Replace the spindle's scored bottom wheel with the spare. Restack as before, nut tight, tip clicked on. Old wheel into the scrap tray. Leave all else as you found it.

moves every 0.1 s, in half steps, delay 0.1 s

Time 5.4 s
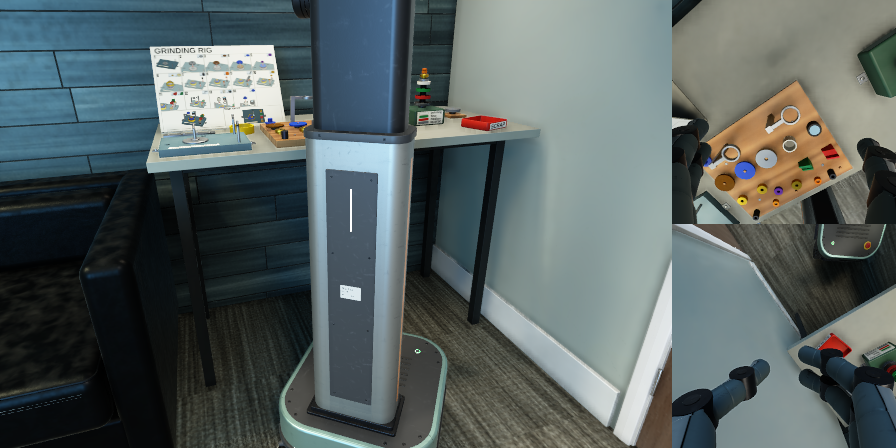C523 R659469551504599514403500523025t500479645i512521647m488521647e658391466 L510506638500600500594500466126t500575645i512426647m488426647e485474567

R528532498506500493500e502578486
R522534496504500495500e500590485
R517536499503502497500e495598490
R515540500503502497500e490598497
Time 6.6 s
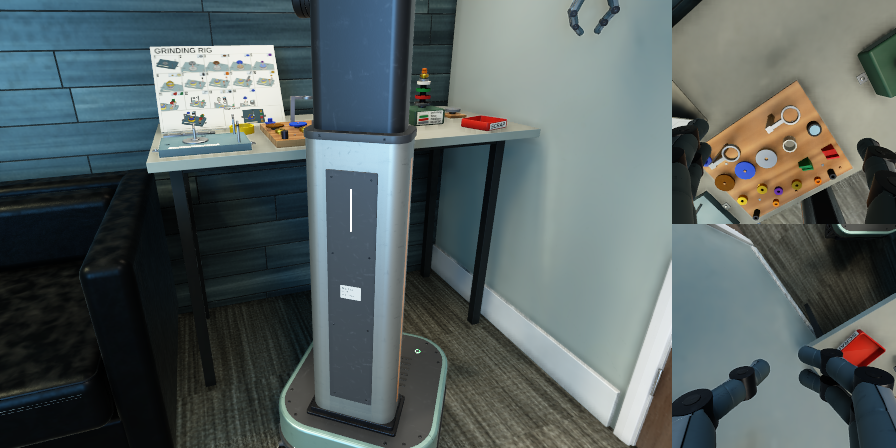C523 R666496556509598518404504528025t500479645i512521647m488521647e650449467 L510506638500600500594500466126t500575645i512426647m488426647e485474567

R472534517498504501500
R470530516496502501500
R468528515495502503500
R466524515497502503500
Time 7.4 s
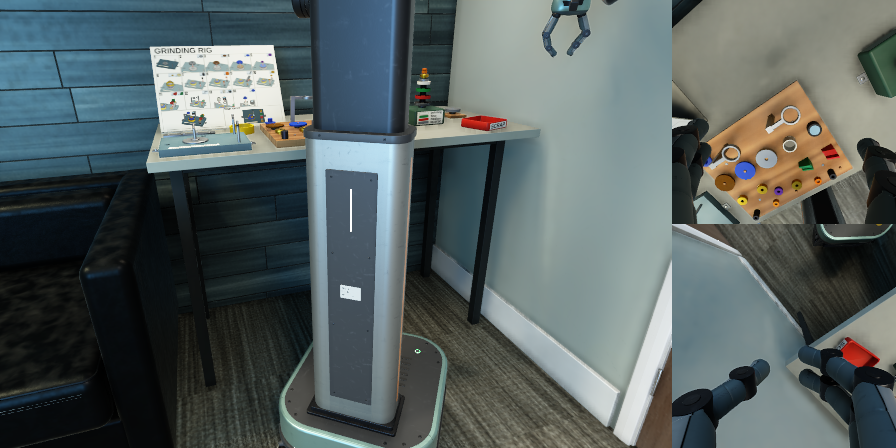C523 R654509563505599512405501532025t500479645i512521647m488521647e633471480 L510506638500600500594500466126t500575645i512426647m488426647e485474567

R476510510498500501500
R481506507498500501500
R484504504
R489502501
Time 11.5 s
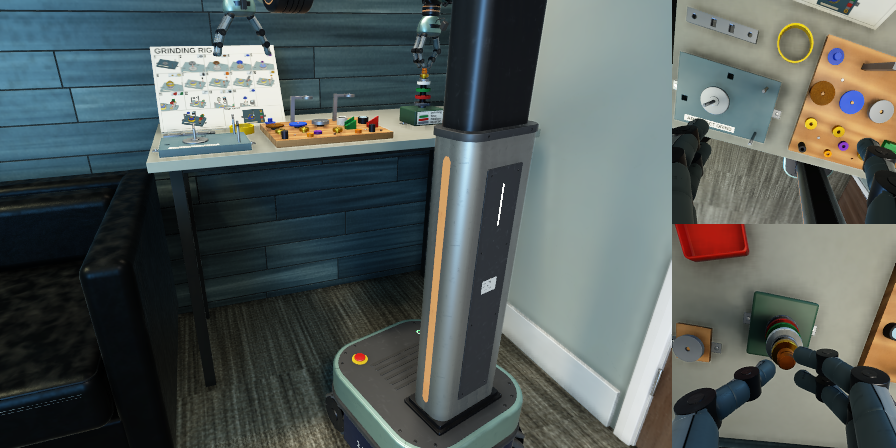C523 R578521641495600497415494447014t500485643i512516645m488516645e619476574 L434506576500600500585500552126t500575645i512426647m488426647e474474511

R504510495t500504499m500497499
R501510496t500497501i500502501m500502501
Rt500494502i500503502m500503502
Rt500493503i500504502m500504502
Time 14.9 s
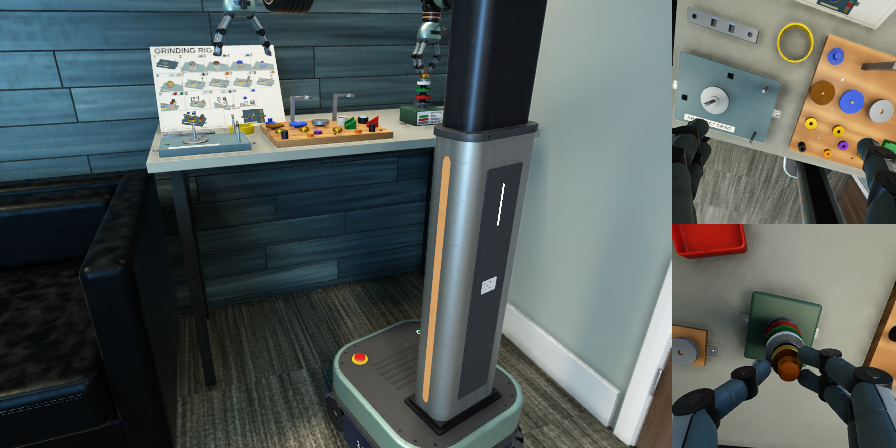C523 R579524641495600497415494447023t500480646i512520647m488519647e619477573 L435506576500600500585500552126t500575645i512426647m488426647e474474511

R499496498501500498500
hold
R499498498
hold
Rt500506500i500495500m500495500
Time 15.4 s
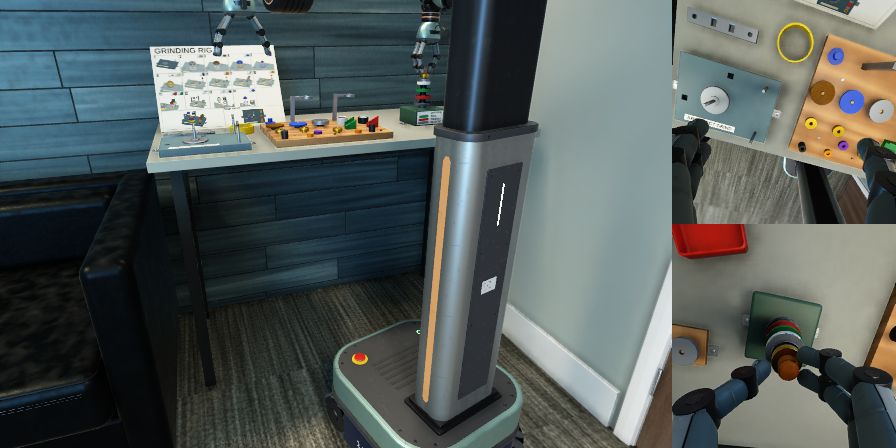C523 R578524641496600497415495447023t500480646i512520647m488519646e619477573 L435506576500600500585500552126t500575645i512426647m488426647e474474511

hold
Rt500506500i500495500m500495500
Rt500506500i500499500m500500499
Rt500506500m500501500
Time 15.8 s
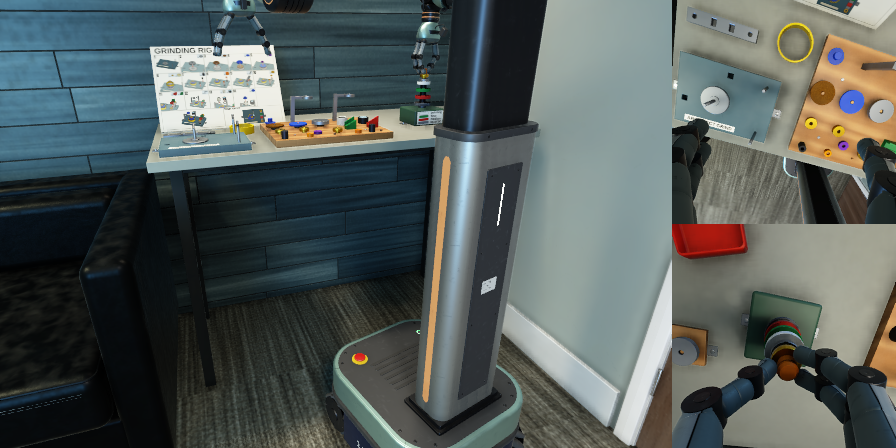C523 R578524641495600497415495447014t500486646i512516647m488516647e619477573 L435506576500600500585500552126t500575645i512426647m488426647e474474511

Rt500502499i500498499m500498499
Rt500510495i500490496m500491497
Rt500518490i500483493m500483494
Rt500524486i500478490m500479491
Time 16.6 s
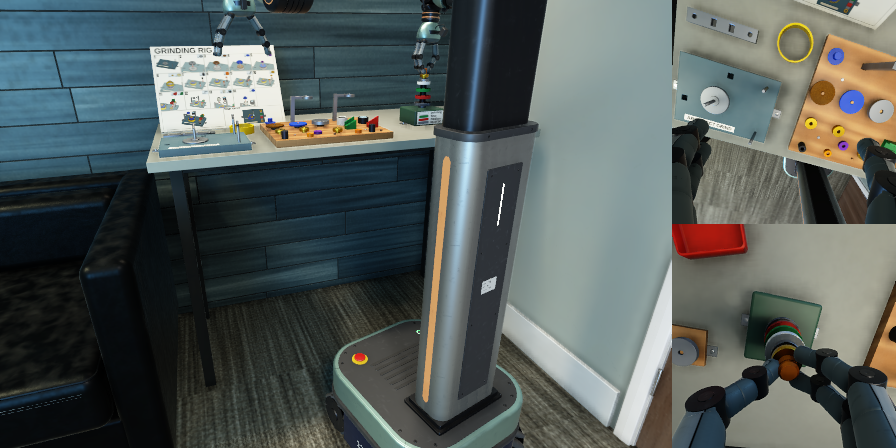C523 R578524641495600496415494447008t500489645i512517647m488511645e619477573 L435506576500600500585500552126t500575645i512426647m488426647e474474511

Rt500512495i500488496m500493498
Rt500499500i500499500m500499500
Rt500498500i500502500m500501500
Rt500497500i500503500m500502500
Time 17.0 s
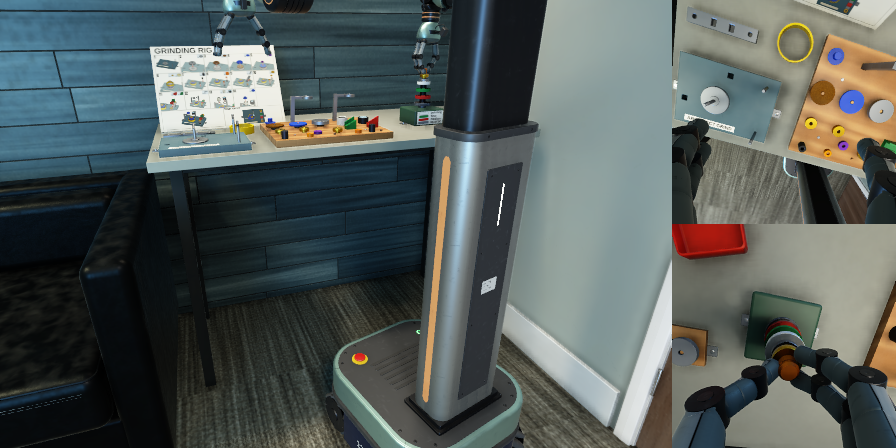C523 R578524641495600497415494447010t500488645i512517647m488513646e619477573 L435506576500600500585500552126t500575645i512426647m488426647e474474511

Rt500497500i500505500m500503500
Rt500494500m500505500
Rt500494500i500500499m500506500
hold
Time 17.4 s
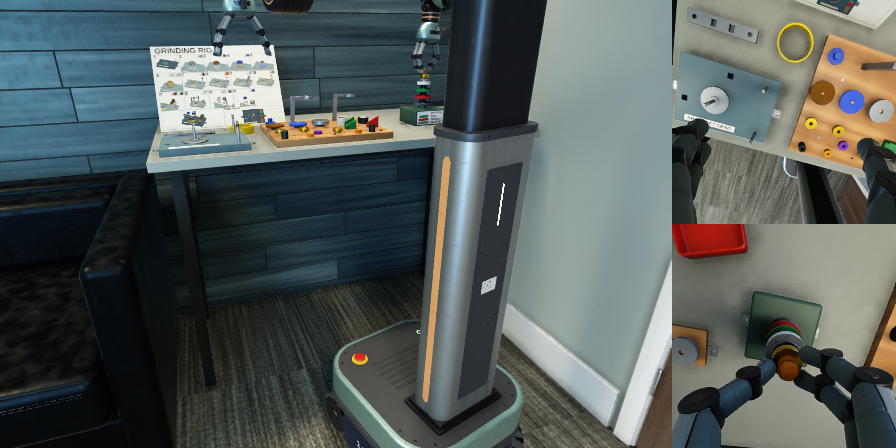C523 R579524641496600497415495447019t500483645i512521647m488516646e619477573 L435506576500600500585500552126t500575645i512426647m488426647e474474511

Rm500502501
Rt500499500
hold
hold
R501494498
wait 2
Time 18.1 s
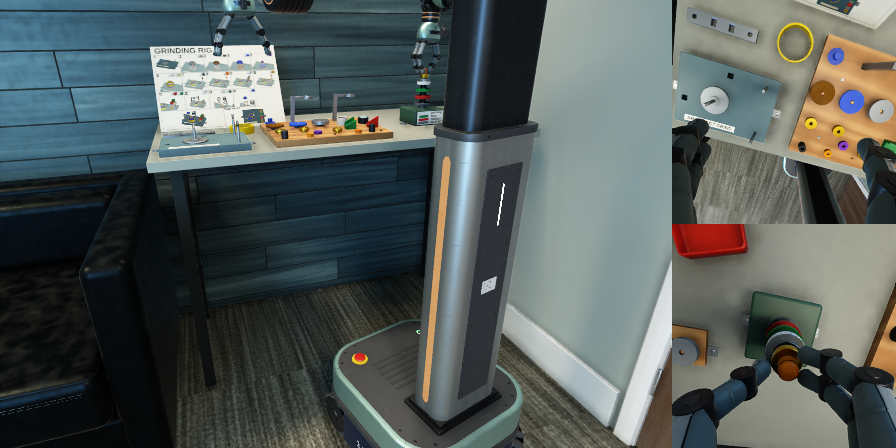C523 R578524641496600497415495447023t500480645i512520646m488519647e619477573 L435506576500600500585500552126t500575645i512426647m488426647e474474511

Rt500503500i500497500m500496500
Rt500504500i500496500m500495500
Rt500504500i500496500m500495500
Rt500504500i500496500m500495500
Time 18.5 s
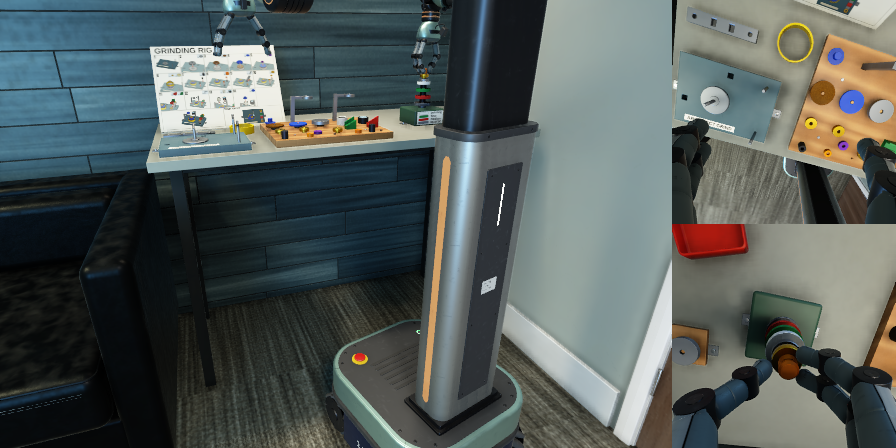C523 R579524641496600497415495447018t500482645i512518646m488517647e619477573 L435506576500600500585500552126t500575645i512426647m488426647e474474511

Rt500504500i500496500m500495500
Rt500504501i500496501m500495500
Rt500504500i500499500m500500499
Rt500501500m500498499
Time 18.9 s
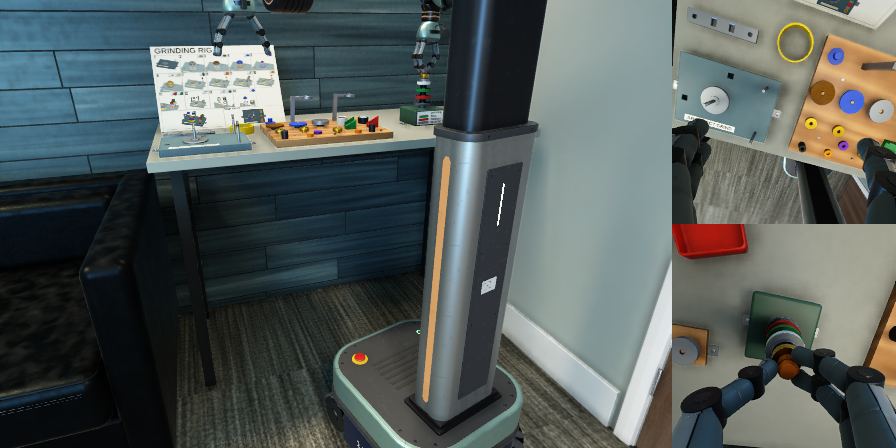C523 R578524641496600497415495447010t500486645i512514647m488513647e619477573 L435506576500600500585500552126t500575645i512426647m488426647e474474511

Rt500509496i500493497m500491497
Rt500517491i500485494m500483494
Rt500523487i500480491m500478490
Rm500480490
Rt500522488
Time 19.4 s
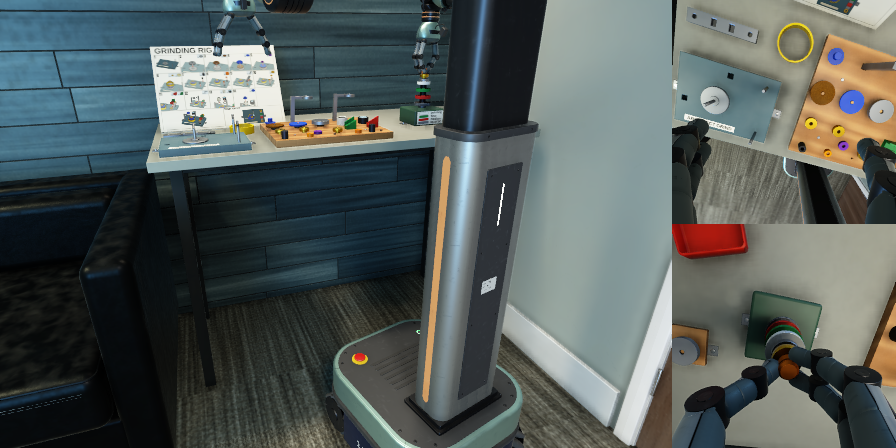C523 R578524641496600497415495447005t500489644i512512646m488510646e619477573 L435506576500600500585500552126t500575645i512426647m488426647e474474511

Rm500481491
Ri500482492
hold
R501492496
R501490496
R501488496
R501484496
R501482496
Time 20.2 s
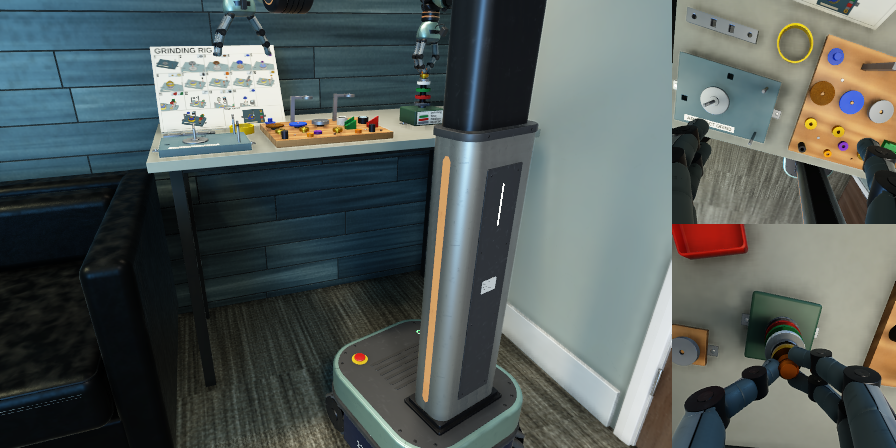C523 R578524641495600497415494447005t500489644i512512646m488510646e619477573 L435506576500600500585500552126t500575645i512426647m488426647e474474511

R501480496
R501488496
R501492498
R500492500
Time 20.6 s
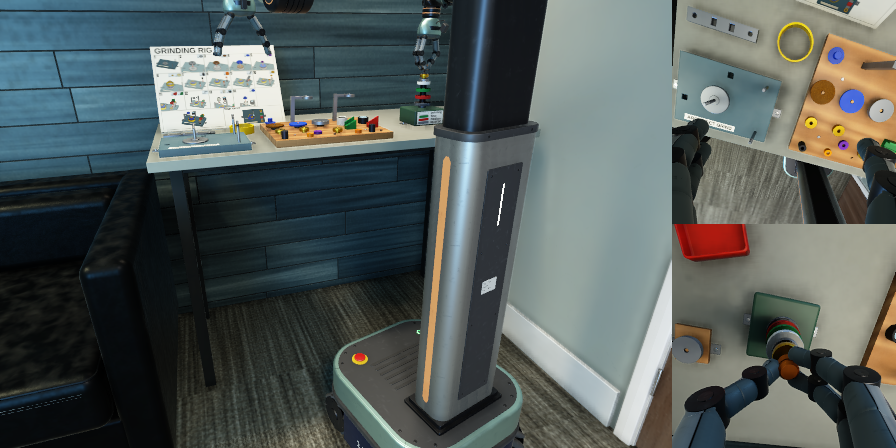C523 R579521641496600497415495447004t500490644i512512646m488510646e619476573 L435506575500600500585500552126t500575645i512426647m488426647e474474511

R498492499
R499492498
R501492496
R502492494
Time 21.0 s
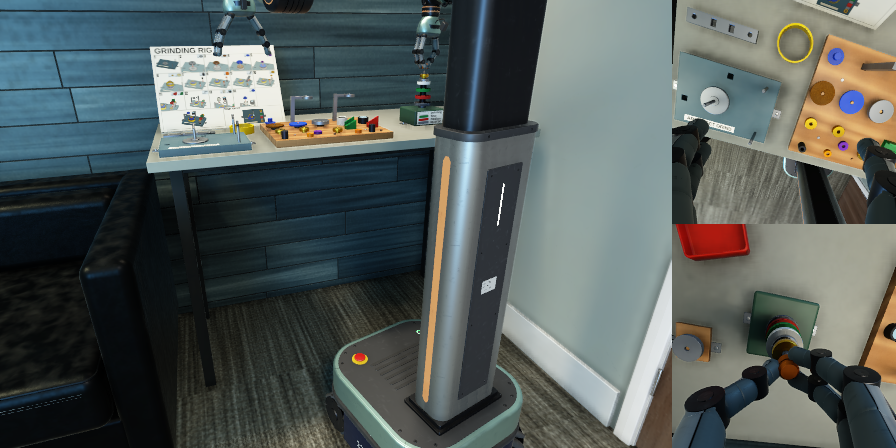C523 R578520641496600497415495447004t500490644i512512646m488510646e619476574 L435506576500600500585500552126t500575645i512426647m488426647e474474511

hold
R501498498
hold
R502498499t500520489i500483492m500483492
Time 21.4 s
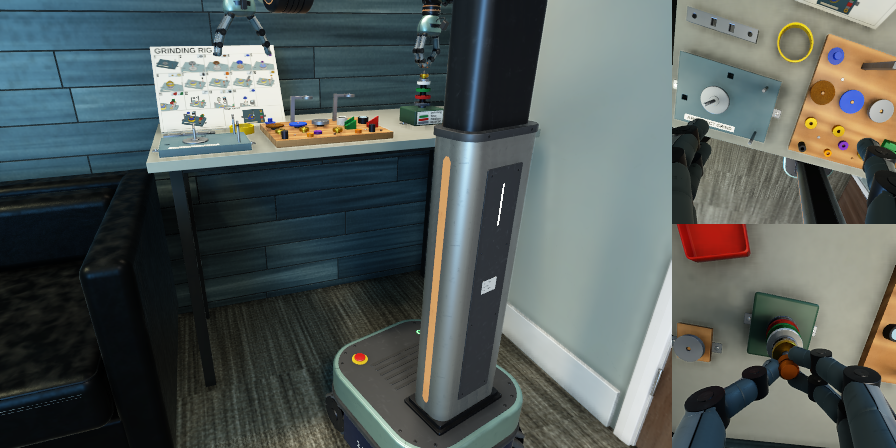C523 R579519641496600497415495447004t500490644i512512646m488510646e620476574 L435506576500600500585500552126t500575645i512426647m488426647e474474511

R521496494t500517492i500486494m500486494
R544498492t500514493i500488495m500487495
R570510490t500513494i500489495m500489495
R586528491t500512495i500490496m500489496
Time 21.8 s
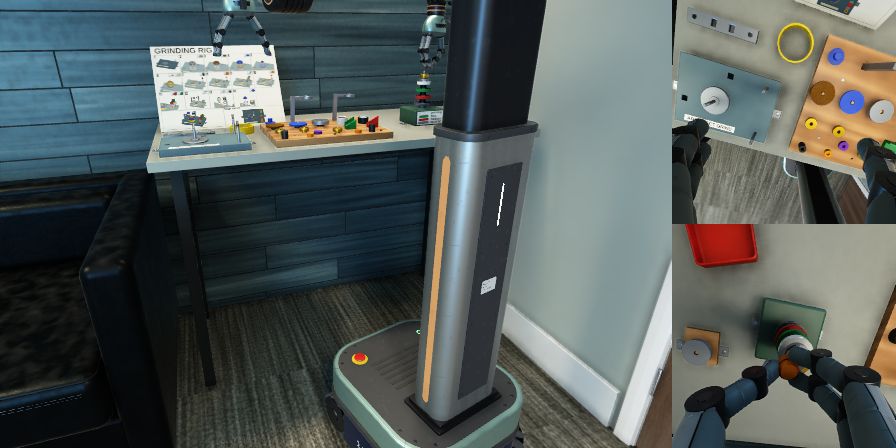C523 R585519640496600497415495447005t500489644i512512646m488511647e625474574 L434506576500600500585500552126t500575645i512426647m488426647e474474511

R582550491t500507497i500493497m500493497
R571568492
R561578491t500507497i500494498
R555582491
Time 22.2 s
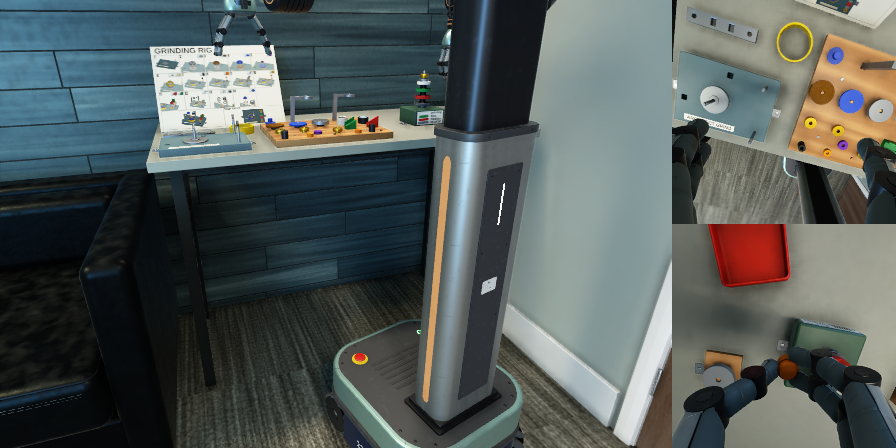C523 R602532639495600497415494447006t500488645i512512646m488511647e639470570 L435506576500600500585500552126t500575645i512426647m488426647e474474511

R554584493
R555586491t500507497i500495498m500494498
R546580493t500508497i500494498m500493498
R535578494t500509496i500493497m500492497
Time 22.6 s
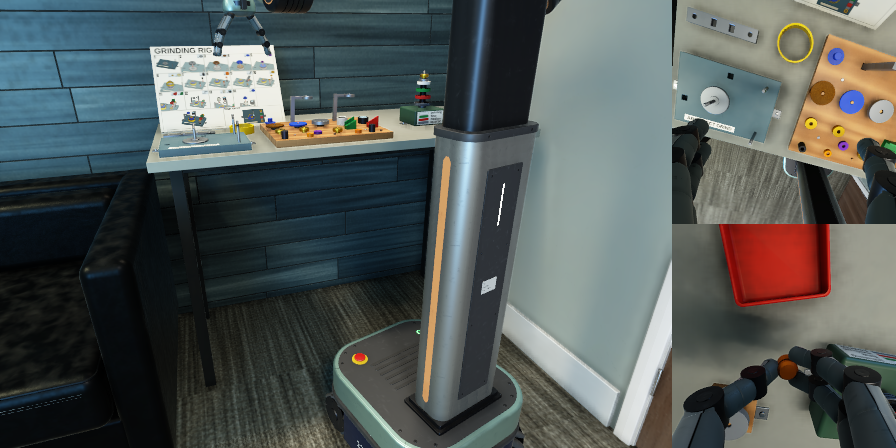C523 R613550638495600497415494447006t500488645i512512646m488511647e640471566 L435506576500600500585500552126t500575645i512426647m488426647e474474511

R520566496t500510496i500492497m500491496
R507548496
R501528496
R499514498t500508497i500494498m500493498
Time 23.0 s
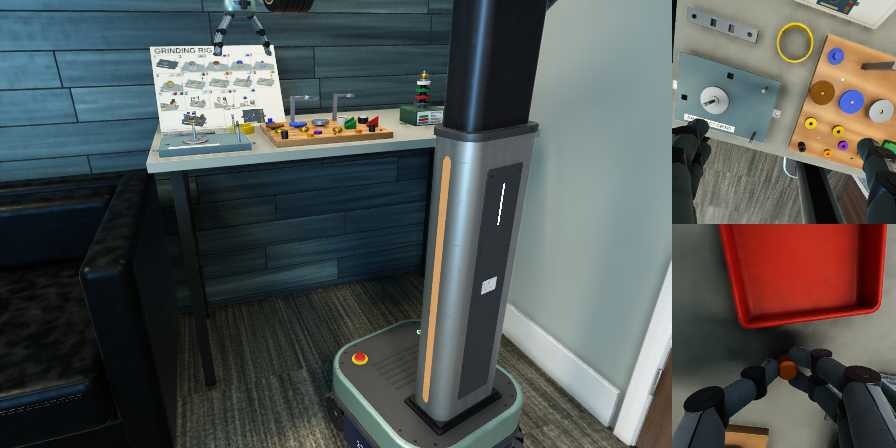C523 R617564637495600497415494447006t500488645i512512646m488510647e635474567 L435506576500600500585500552126t500575645i512426647m488426647e474474511

R501508498
R501506498t500506497i500495498m500495498
Rt500502499i500498499m500498499
R499500498t500499500i500501500m500500499
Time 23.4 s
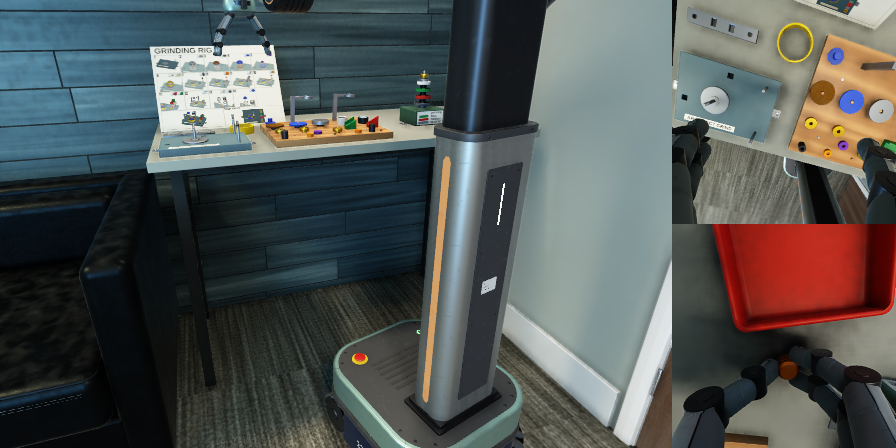C523 R617566637496600497415495447006t500488645i512513646m488511647e633475567 L435506576500600500585500552126t500575645i512426647m488426647e474474511

R499500498500502500500t500498501i500502500m500502500
Rt500496501i500503500m500503500
Rt500495501i500504500m500504500
Rt500490501i500507500m500508500
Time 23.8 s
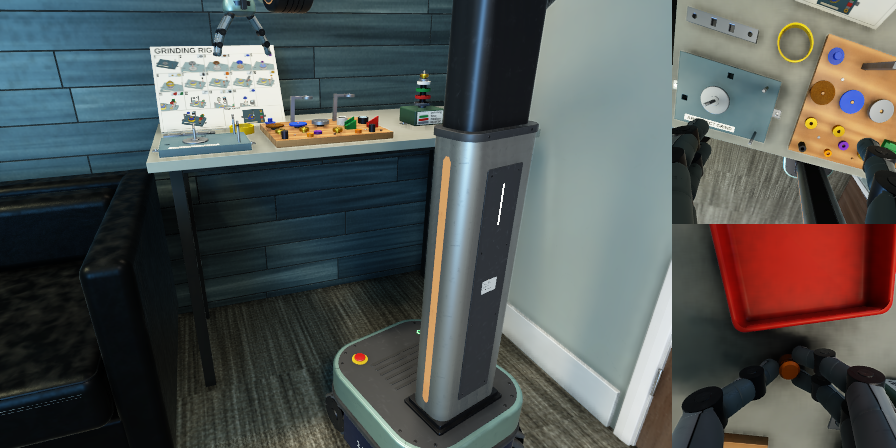C523 R617566637496600497415495448010t500487645i512516647m488514647e633475567 L435506576500600500585500552126t500575645i512426647m488426647e474474511

Rt500489501m500508499
Rt500488501i500502500m500504499
Rt500490501m500501500
Rt500492501
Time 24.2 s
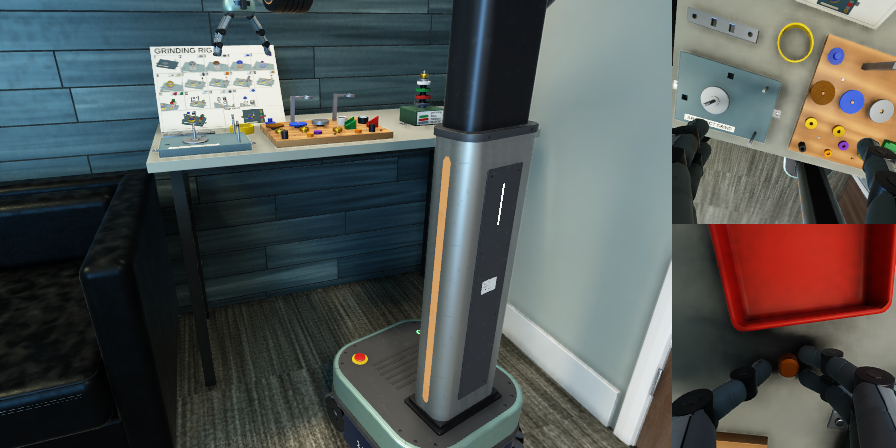C523 R617565637496600497415495448024t500479644i512521647m488521646e633475567 L435506576500600500585500552126t500575645i512426647m488426647e474474511

Rt500494502
hold
hold
R503488497t500491502i500505500m500504500
R501474498t500490501
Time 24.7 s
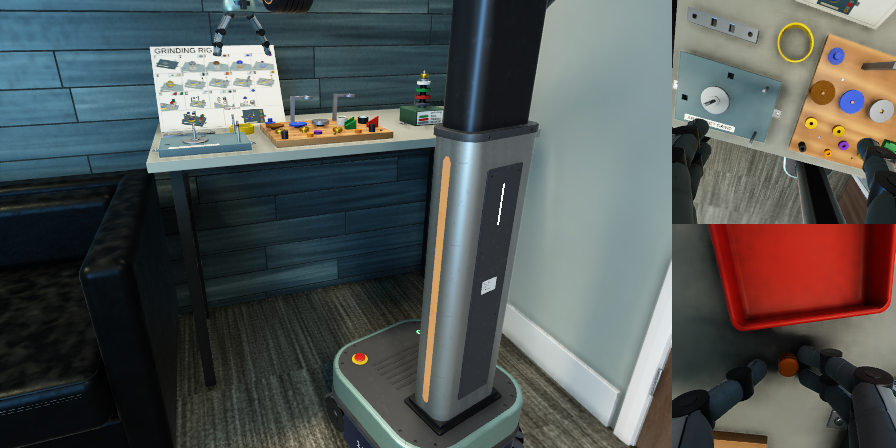C523 R617565637496600497415495448028t500475645i512520647m488521647e633475567 L435506576500600500585500552126t500575645i512426647m488426647e474474511

R494456498500504500500t500498500i500504500
R488444498502510501500t500504499
R476440497503520503500
R467440498503528503500
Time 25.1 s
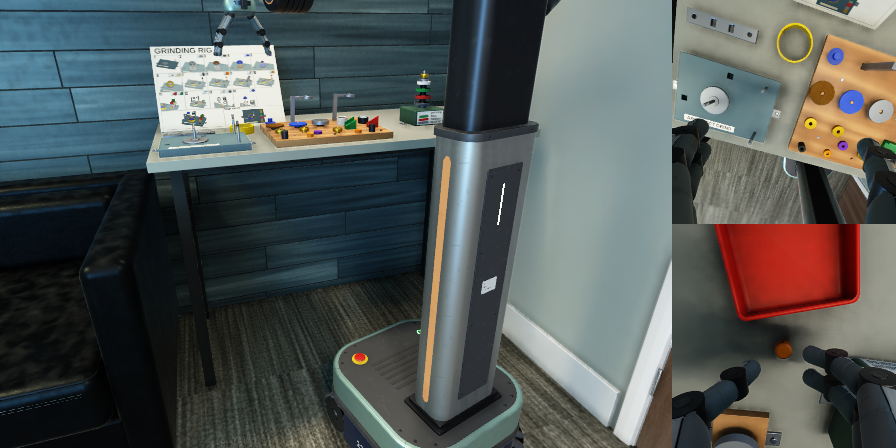C523 R615556638495600498412495452036t500471646i512525647m488524647e638473566 L435506576500600500585500552126t500575645i512426647m488426647e474474511

R461440499503534503500t500502500
R458434500503538505500
R456432499503538505500
R458434500503538503500
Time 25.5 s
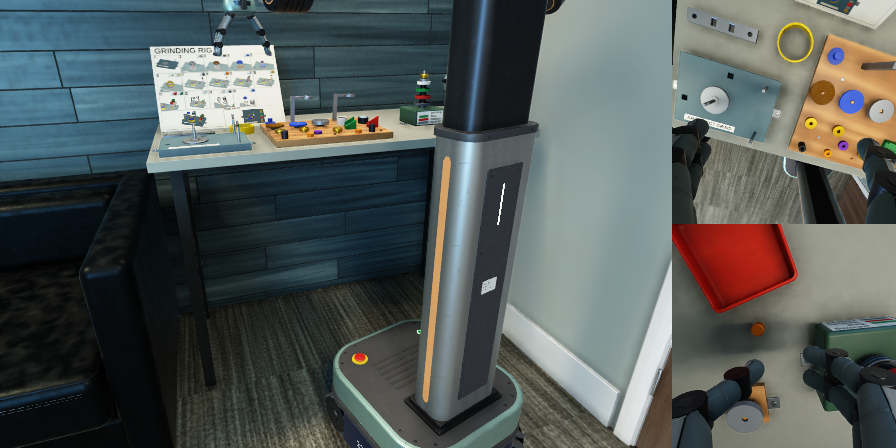C523 R607543638493600502403493476034t500474646i512525647m488524647e642470565 L435506576500600500585500552126t500575645i512426647m488426647e474474511

R456434499503538503500
R456432499503538503500
R456430501503538503500
R458436500503536505500
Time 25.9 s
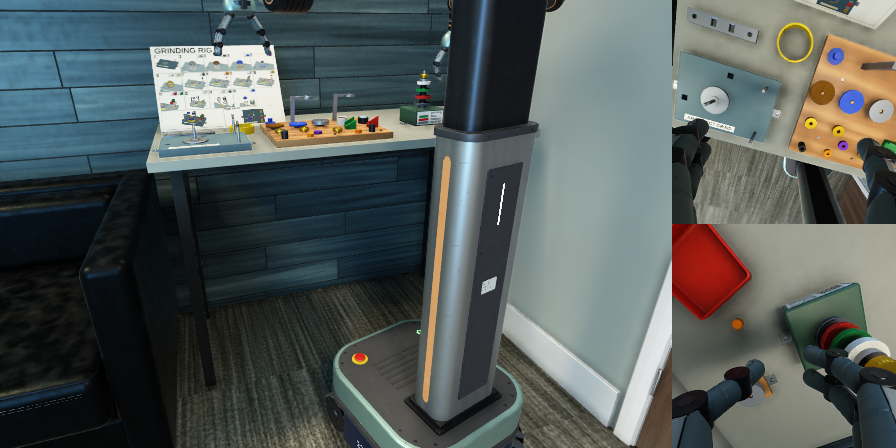C523 R597529639492599507400492503033t500474646i512525647m488524647e644469566 L435506576500600500585500552126t500575645i512426647m488426647e474474511

R460440501503536505500
R465452500501536502500
R458470500496532499500
R449486501489530495500
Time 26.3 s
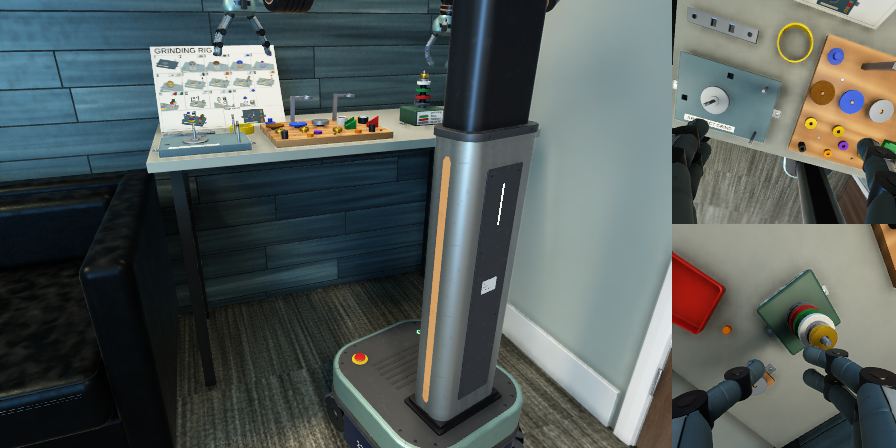C523 R589518639492599511405489530033t500474646i512525647m488524647e641469568 L435506576500600500585500552126t500575645i512426647m488426647e474474511

R451506504484528491500
R455520503485526489500
R469532499490516493500
R482538497
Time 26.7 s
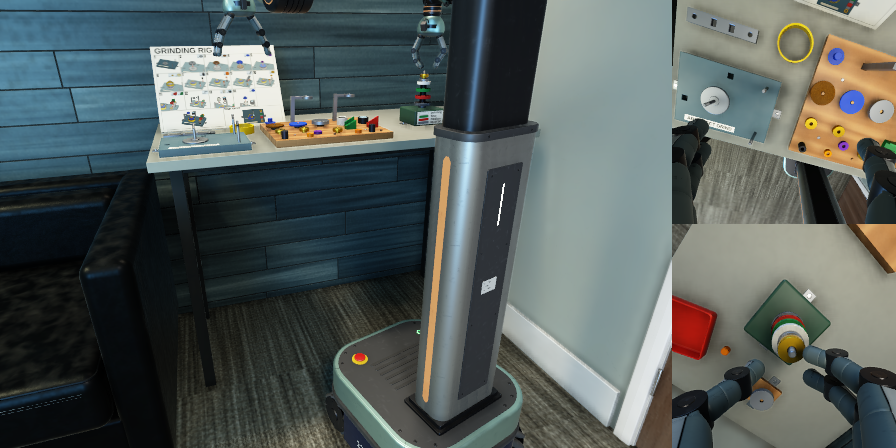C523 R579520640499600501412499548033t500474646i512525647m488524647e621477572 L434506576500600500585500552126t500575645i512426647m488426647e474474511

R495534496
R501524496
R503512497
hold
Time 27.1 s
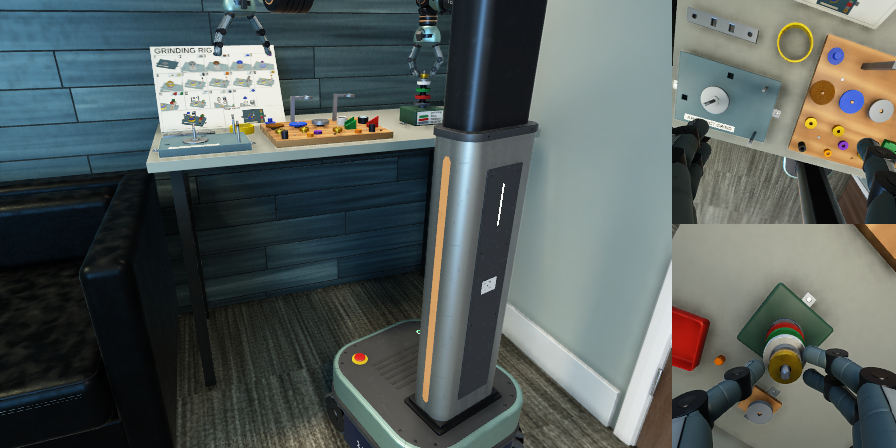C523 R578527640500600500413500549033t500474646i512525647m488524647e616479571 L435506576500600500585500552126t500575645i512426647m488426647e474474511

hold
Rt500504500i500496500m500495500
Rt500505500i500495500m500494500
Rt500505500i500495500
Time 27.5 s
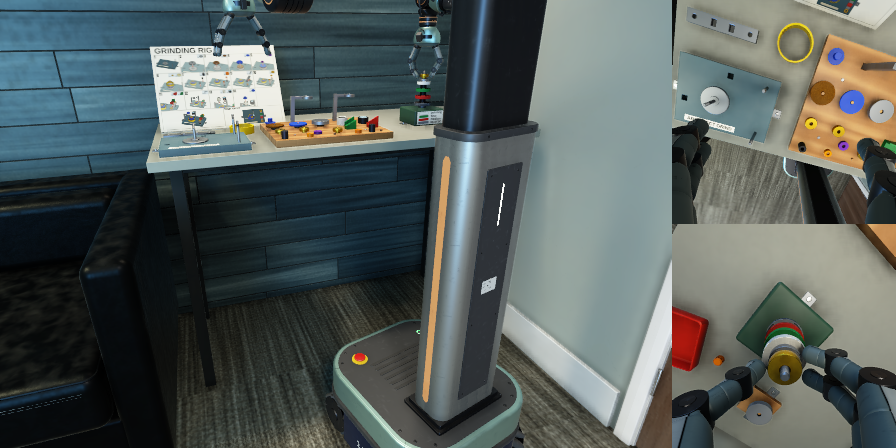C523 R578527640500600500413500549030t500476646i512523647m488522647e616479570 L434506576500600500585500552126t500575645i512426647m488426647e474474511

Rt500505500i500495500m500494500
Rt500503500i500495500m500497500
Rt500501499i500499499m500498499
Rt500516494i500489496m500487495
Rt500530484i500478490m500476489
Rt500538476i500470485m500469484
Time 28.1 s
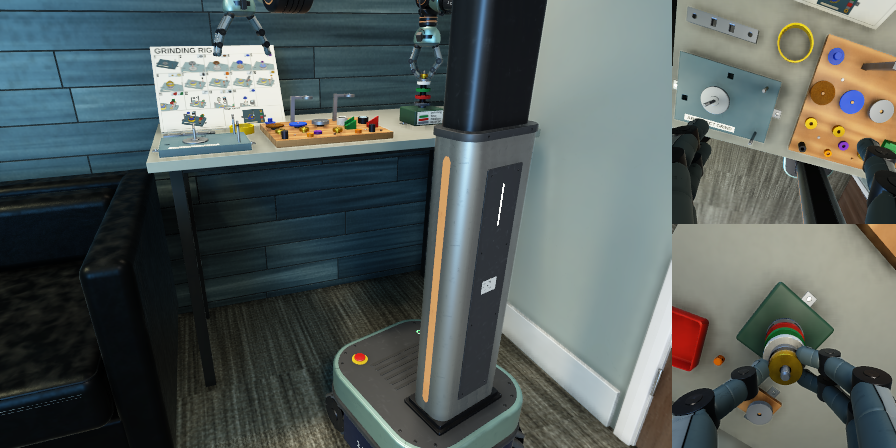C523 R578527640500600500413500549020t500481645i512518646m488518647e616479570 L435506576500600500585500552126t500575645i512426647m488426647e474474511

Rt500537477i500471486
Rm500469485
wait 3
R498496499500478500500
R498496499500454500500
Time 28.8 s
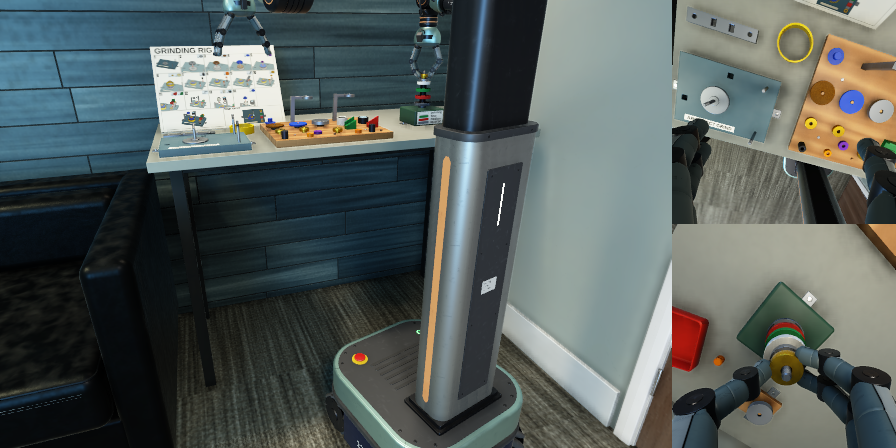C523 R578528640500600500413500549018t500482644i512518646m488518646e616479570 L435506576500600500585500552126t500575645i512426647m488426647e474474511

R499496498500444500500
R499496498500438500500
R498496499501420498500
R498496499501402498500
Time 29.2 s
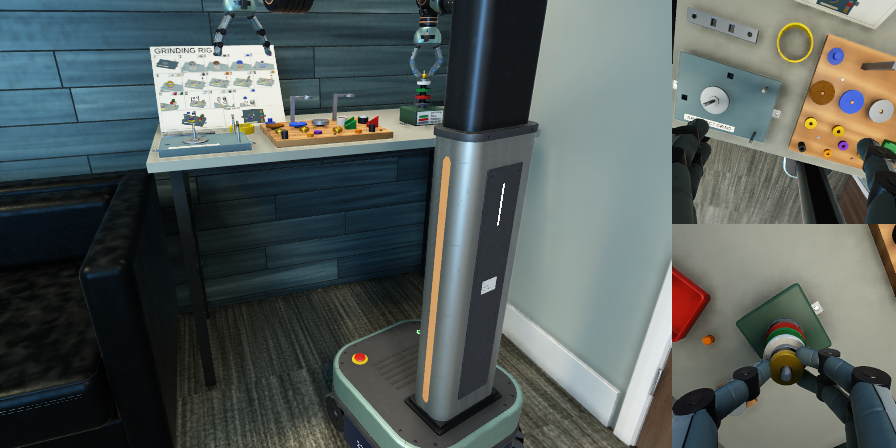C523 R578528640499600500401499514018t500482644i512518646m488517646e616479570 L435506576500600500585500552126t500575645i512426647m488426647e474474511

R498496499500396500500
R498496499500396500500
R499496498500392500500
R499496498500392500500
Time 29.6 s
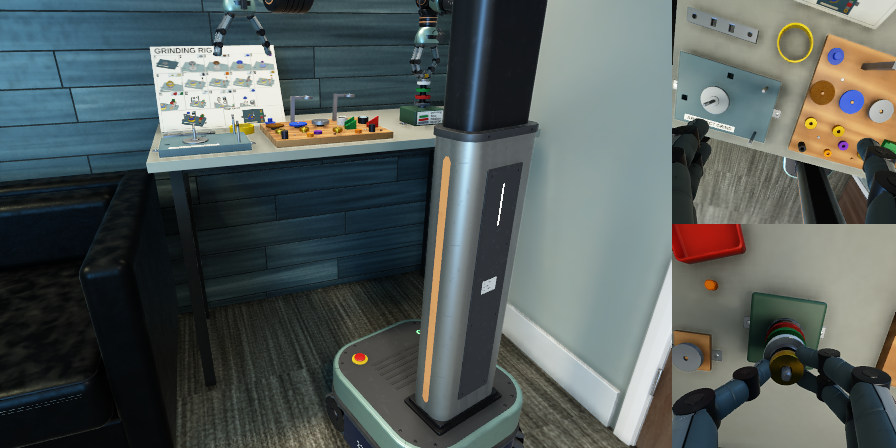C523 R578528641500600500417500444018t500482644i512518646m488517646e616479571 L435506576500600500585500552126t500575645i512426647m488426647e474474511

R499496498500394500500
R499496498502394501500
R499496498502392501500
R499496498501394498500
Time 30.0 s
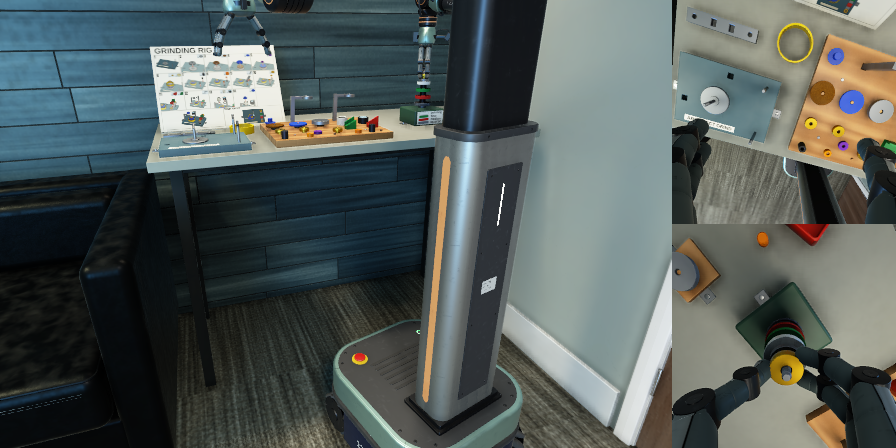C523 R578528641500600500482500402018t500482644i512518646m488517646e616479571 L435506576500600500585500552126t500575645i512426647m488426647e474474511

R499496498501392498500
R499496498500392500500
R499496496501394502500
R499496496502392501500
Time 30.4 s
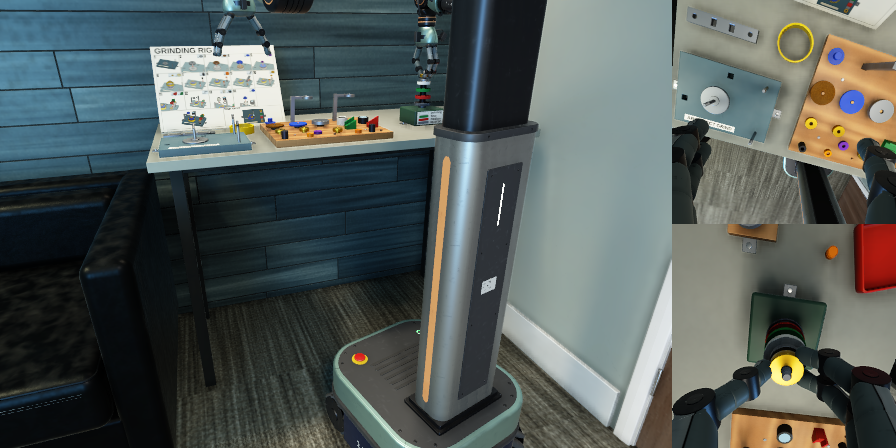C523 R577527641500600499556499417018t500482644i512518646m488517646e615479571 L435506576500600500585500552126t500575645i512426647m488426647e474474511

R499496496502392501500
R501496496500392500500
R501496498500394500500
R501496498500392500500
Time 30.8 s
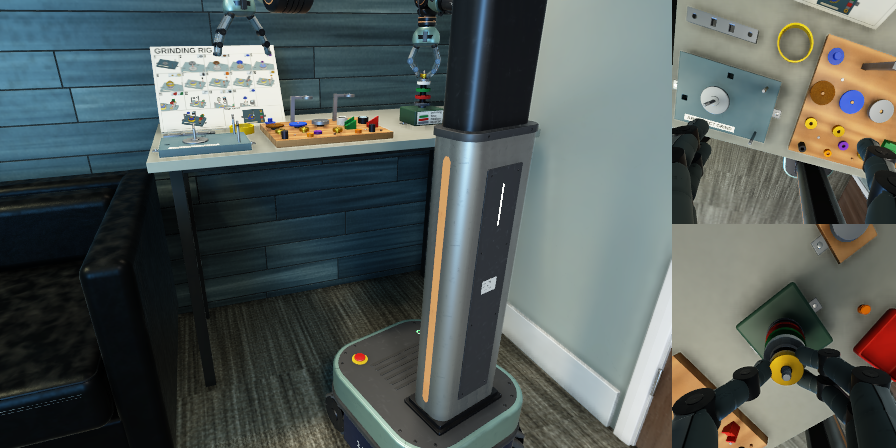C523 R577527640500600500598500482018t500482644i512518646m488517646e615479571 L435506576500600500585500552126t500575645i512426647m488426647e474474511

R501496498500394500500
R501496498499394502500
R501496498499394502500
R501496498501392502500
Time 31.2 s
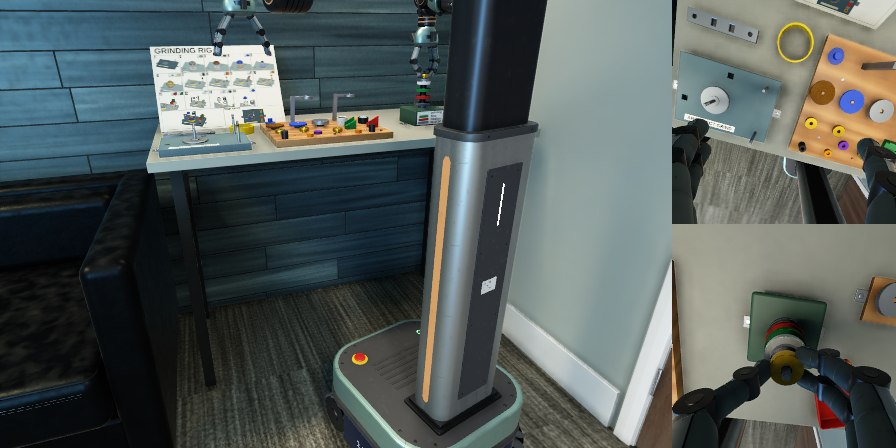C523 R577527640500600500583500556018t500482644i512518646m488517646e615479571 L435506576500600500585500552126t500575645i512426647m488426647e474474511

R501496498502394501500
R501496498500394500500t500528485i500477490m500476489
R501496498500394500500t500510496i500492497m500491497
R501496498499400502500t500499500i500501500m500501500
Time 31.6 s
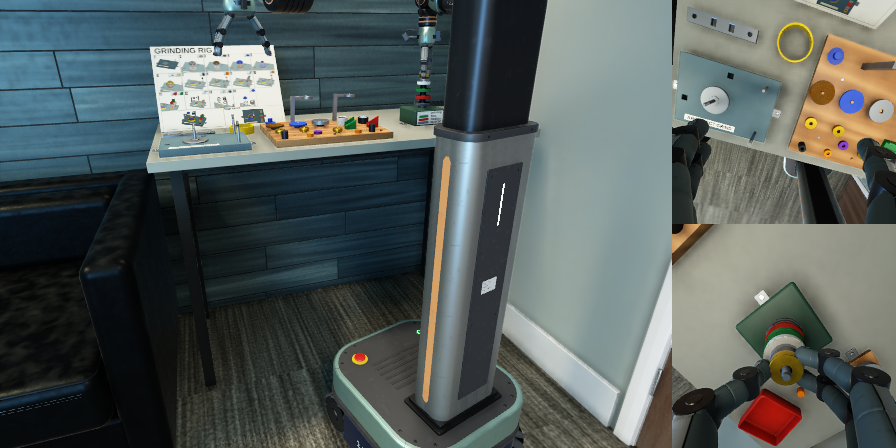C523 R578527640500600500519500598019t500482644i512518646m488517646e615479570 L435506576500600500585500552126t500575645i512426647m488426647e474474511

R501496498500436500500t500498500i500502500m500502500
R501496498500476500500t500498500i500503500m500503500
Rt500497500i500504500m500504500
Rt500495500i500506500m500507500
